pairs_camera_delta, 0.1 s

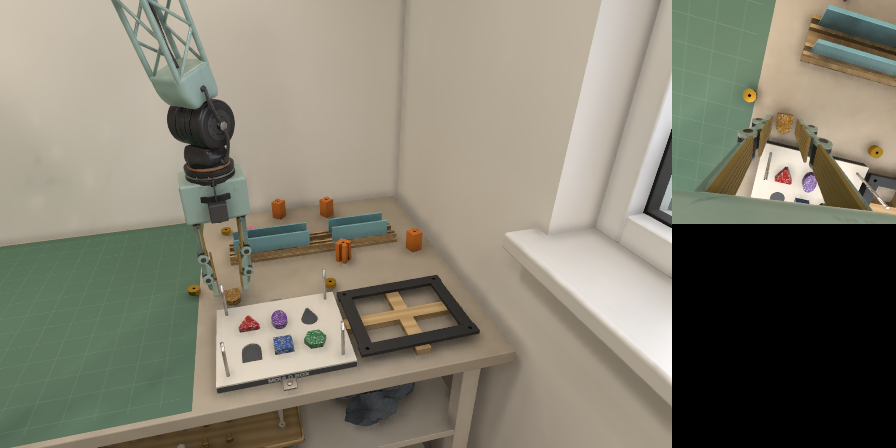R -224 118 945, 3 87 49, 94 -18 28, 46. Base. Camera 1404, -3 -87 -48

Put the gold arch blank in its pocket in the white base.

position x=+1 y=+11 z=+7 | base forward=+0 left=+0 turn_left=+0.0
